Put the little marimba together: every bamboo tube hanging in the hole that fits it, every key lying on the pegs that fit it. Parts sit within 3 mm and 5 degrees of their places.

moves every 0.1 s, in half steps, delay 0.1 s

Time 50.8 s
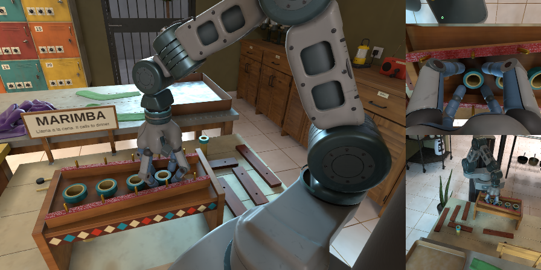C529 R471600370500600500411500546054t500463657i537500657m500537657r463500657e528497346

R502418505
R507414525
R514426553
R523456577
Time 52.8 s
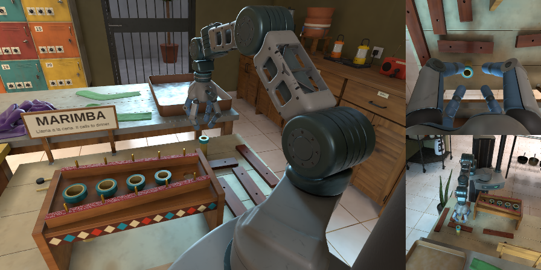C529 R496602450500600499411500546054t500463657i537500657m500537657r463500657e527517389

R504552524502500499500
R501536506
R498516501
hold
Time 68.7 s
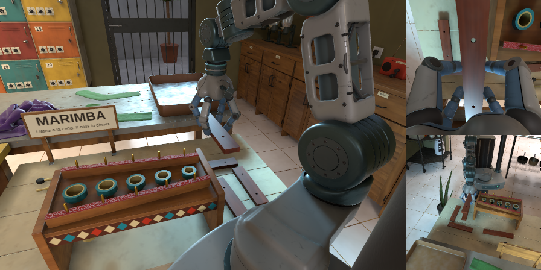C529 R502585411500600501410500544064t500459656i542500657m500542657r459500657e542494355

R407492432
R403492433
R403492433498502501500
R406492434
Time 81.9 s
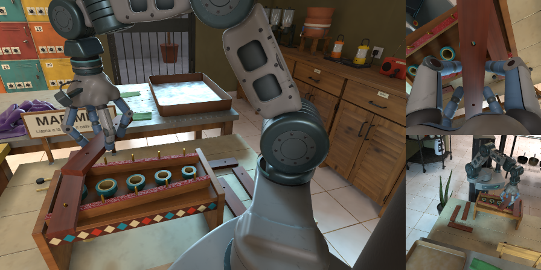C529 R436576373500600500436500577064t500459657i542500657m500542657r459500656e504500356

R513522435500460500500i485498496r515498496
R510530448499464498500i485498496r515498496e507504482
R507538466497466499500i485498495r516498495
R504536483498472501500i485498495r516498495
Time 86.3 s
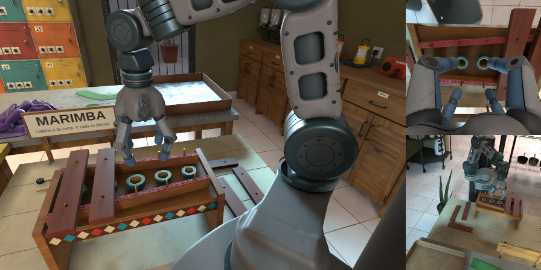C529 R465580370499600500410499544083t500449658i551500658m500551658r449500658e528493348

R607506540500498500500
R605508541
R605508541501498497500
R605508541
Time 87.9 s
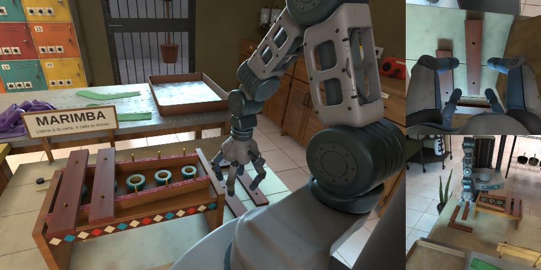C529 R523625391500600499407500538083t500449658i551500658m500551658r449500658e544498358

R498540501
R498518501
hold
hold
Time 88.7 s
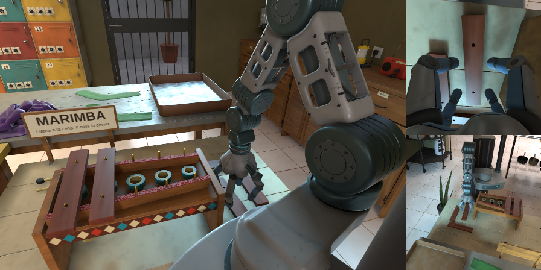C529 R523636391500600500408500538083t500449658i551500658m500551658r449500658e538503366

R500540500
R500522500
R500514500
R500506500
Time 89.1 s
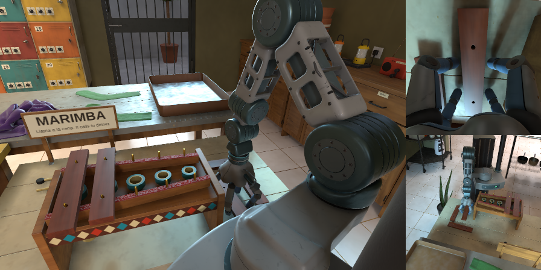C529 R523643391500600500408500538083t500449658i551500658m500551658r449500658e534509373

hold
hold
Rt500512500i488500500m500488500r512500500
hold
Rt500501499i497500499m500498499r502500499
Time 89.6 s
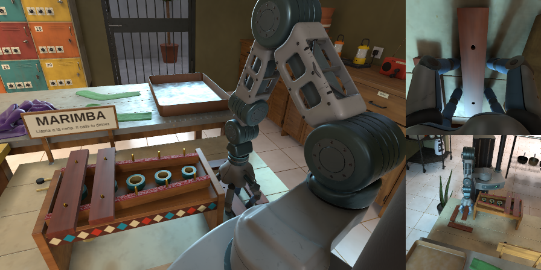C529 R523644391500600500408500538072t500454658i547500658m500546658r454500658e534509373

Rt500503499i493500498m500493498r506500498
Rt500508498i486500496m500486496r513500496
Rt500513496i480500494m500480494r520500494
R500490500t500511497
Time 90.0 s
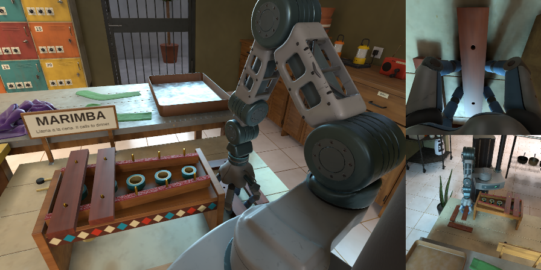C529 R523644391500600500408500538065t500458657i542500657m500542657r458500657e534510373

R500474500i483500495r518500495
R500450500
R500426500
R500408500
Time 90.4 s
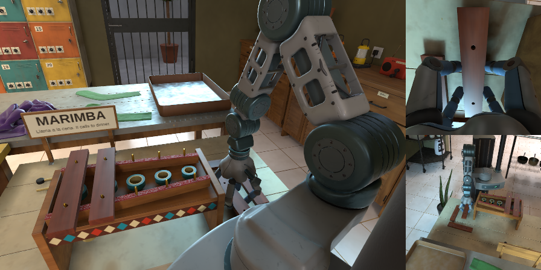C529 R523637391500600500408500538064t500458656i541500657m500541657r458500657e536506370

R500398500500502500500
R500392500
R497390499498502501500
R492390497
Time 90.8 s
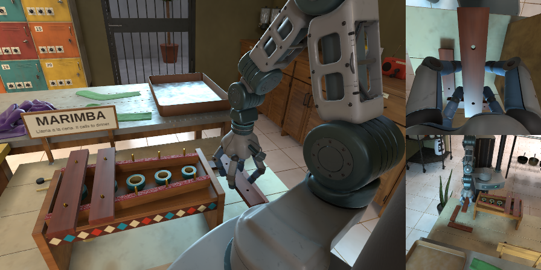C529 R523615391500600501408499539064t500458656i541500657m500541657r458500657e545494355

R482392495499502498500
R467398488499502498500
R448406481
R432420475498502501500
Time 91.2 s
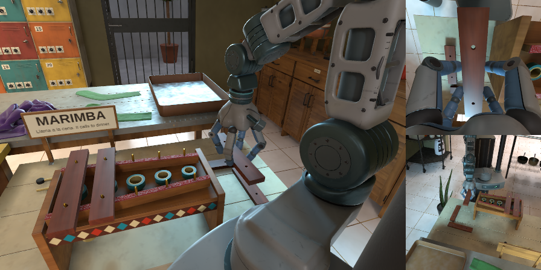C529 R518594389500600500409500541064t500458656i541500657m500541657r458500657e553489341

R416438469
R406456465500502500500
R400474461500502500500
R399484459
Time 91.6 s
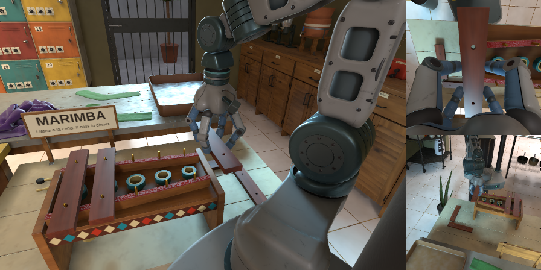C529 R501582383500600501409500542064t500458656i541500657m500541657r458500657e553489339

R397490460498502501500
R397494460
R397496460500502500500
R397500460500502500500
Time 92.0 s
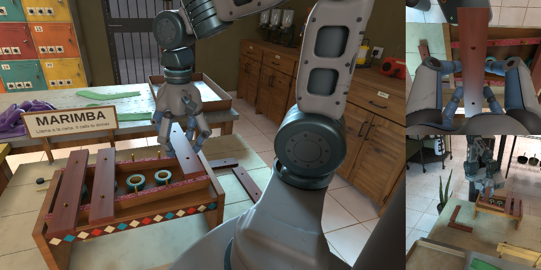C529 R480580375500600500410500543064t500458656i541500657m500541657r458500657e542489345

R397502460
R408510464499502503500e427514513
R423520468
R451530478501502502500
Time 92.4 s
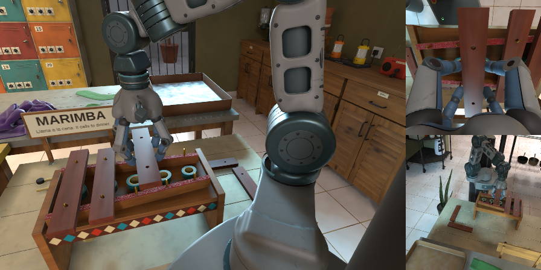C529 R460582367501600500411501545064t500458656i541500657m500541657r458500657e527490350

R472532491
R491524500
hold
hold
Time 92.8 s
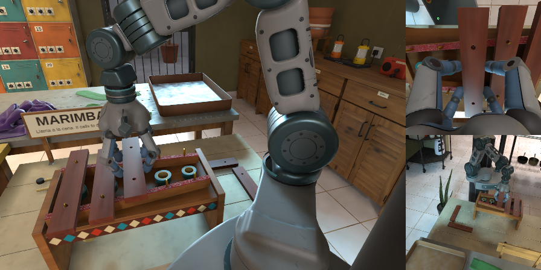C529 R455587365500600500411500546064t500458656i541500657m500541657r458500657e519493350

R500500500
hold
hold
R500504500
R500510500
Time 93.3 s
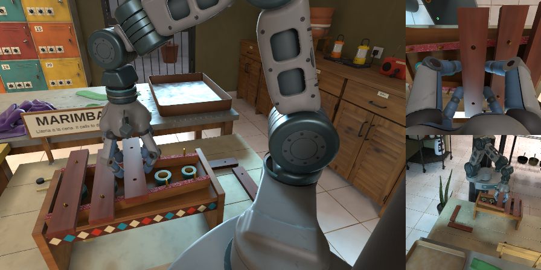C529 R455587365500600500411500545064t500458656i541500657m500541657r458500657e519493350

R500514500
R500516500
R500518500
R500518500
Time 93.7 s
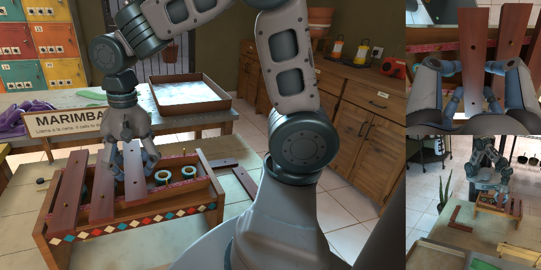C529 R455590365500600500411500545064t500458656i541500657m500541657r458500657e518493351

R500516500
R500514500
R500510500
R500506500
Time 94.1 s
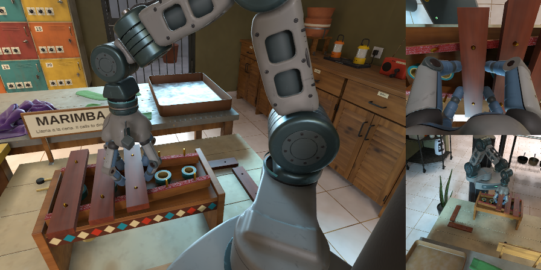C529 R455594365500600500411500545064t500458656i541500657m500541657r458500657e516494351

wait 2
Rt500505499i491500498m500491498r509500498
Rt500501500i501500500m500501500r499500500
Rt500498500i502500500m500502500r498500500
Rt500496500i504500500m500504500r496500500
Rt500492500i508500500m500508500r493500500
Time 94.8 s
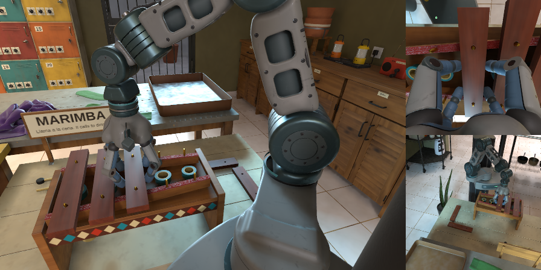C529 R455594365500600500411500545068t500457657i543500657m500543657r456500657e516494351

Rt500491500i509500500m500509500r492500500
Rt500495500i506500500m500506500r494500500
Ri502500500m500502500r498500500
R500488500
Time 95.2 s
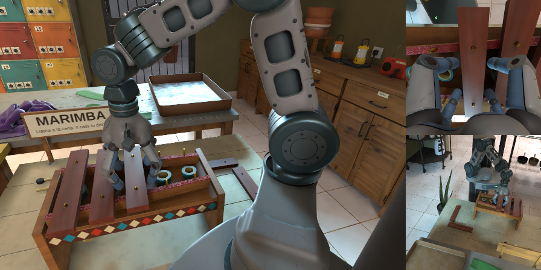C529 R455595365500600500411500545083t500448657i551500657m500551657r449500657e516494351

R500466500500498500500
R505440507500490500500t500501501
R513418519500482500500
R526420539500474500500
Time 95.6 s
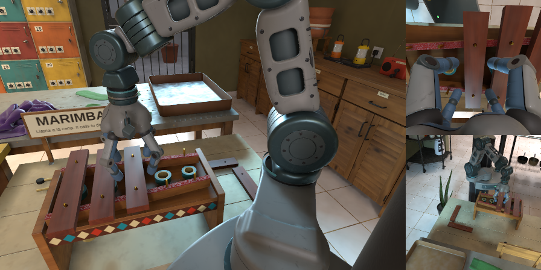C529 R455586366500600500409500541083t500449657i551500657m500551657r449500657e519492351

R542440565500468500500
R556468582500464500500
R562494591500462500500
R562516591499460498500
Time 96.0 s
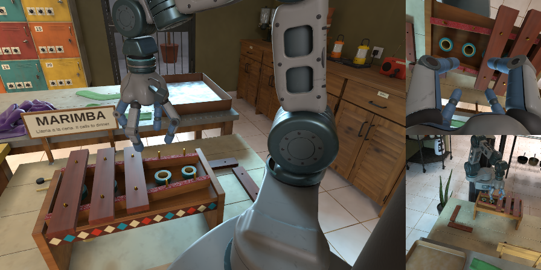C529 R464575379499600500402499519082t500449658i551500657m500551657r449500657e528490351

R560528592501460497500
R560532592502460499500
R562532591502460499500
R561534589502460499500
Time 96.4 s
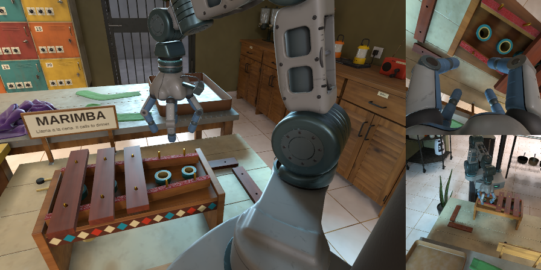C529 R477581398500600499400500490082t500449658i551500657m500551657r449500657e530491355

R559534590502460499500e505522537
R559534590502460499500
R561536589503460501500
R556546587503460501500
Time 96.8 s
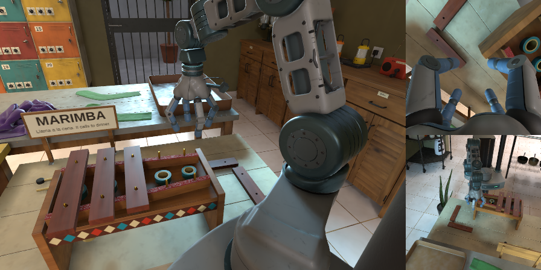C529 R490588417500600499407500462082t500449658i551500657m500551657r449500657e531496363

R553556581502460499500
R547568573502460499500
R541580563502460499500
R533594551502460499500
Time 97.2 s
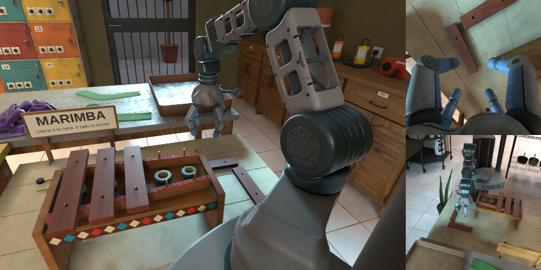C529 R501600433500600499422499437082t500449658i551500657m500551657r449500657e531502375

R523602538502462499500
R515604524503464501500e493556544
R506598513503466501500e492556536
R502584505503472501500
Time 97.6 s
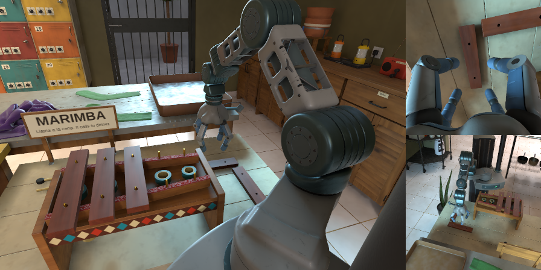C529 R506621440500600499442499419082t500449658i551500657m500551657r449500657e530512386

R498566501502482499500
R497542499502492499500
R500518500
hold
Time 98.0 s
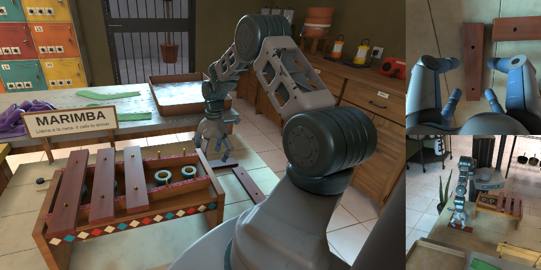C529 R506633440500600500451500413082t500449658i551500657m500551657r449500657e528520391

hold
hold
R497524499
R497548499
R497552499
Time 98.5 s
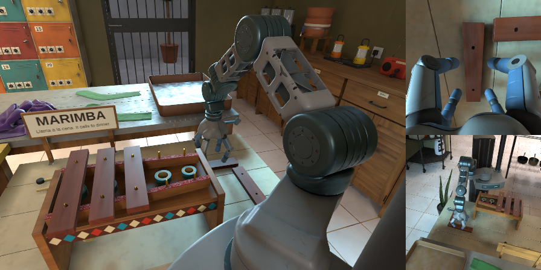C529 R506634441500600500451500413082t500449658i551500657m500551657r449500657e528521391

R498538501
R500524500
R502516499
hold
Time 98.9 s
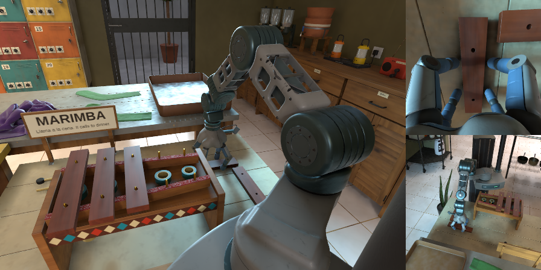C529 R506643441500600500451500413082t500449658i551500657m500551657r449500657e526526395

hold
hold
hold
Rt500512500i489500501m500489501r511500501
hold
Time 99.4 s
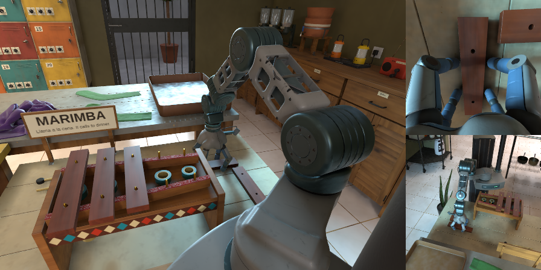C529 R506644440500600500451500413082t500450658i551500657m500551657r449500657e526526395

Rt500504499i493500500m500493500r507500500
R500502500t500502499i496500499m500495499r504500499
Rt500507497i489500496m500489496r510500496
Rt500512496i482500494m500483494r517500494
R500492500t500511497r516500495
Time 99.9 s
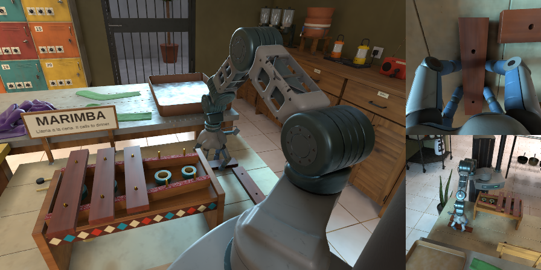C529 R506644440500600500451500413066t500458657i543500657m500543657r457500657e526526395

R500472500500502500500
R500448500500510500500i485500496m500485496
R500426500500518500500
R498408501500526500500
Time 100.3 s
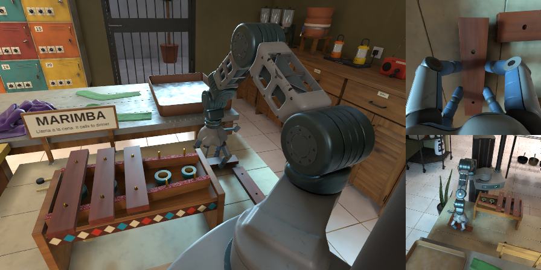C529 R506639440500600500449500414063t500459656i542500657m500542657r459500657e527523393

R498396501500532500500e519452463
R498392496500536500500
R497390493498538501500
R490392482498540501500
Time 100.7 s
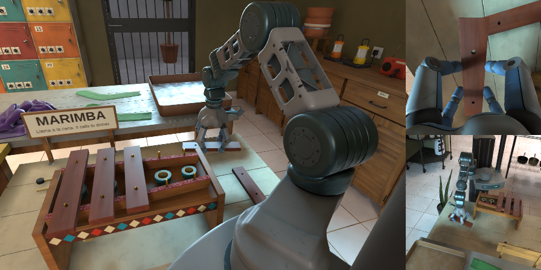C529 R506618440500600501431501427063t500459656i542500657m500542657r459500657e531512386

R484396470497540499500
R477406453499540498500
R468418438500540500500
R462434423498540501500
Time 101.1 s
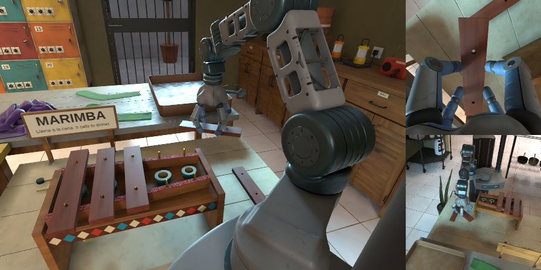C529 R503597434500600500413500450063t500459656i542500657m500542657r459500657e533502375

R458450414498538501500
R453464409497538499500
R451476404497540499500
R452482401498540501500
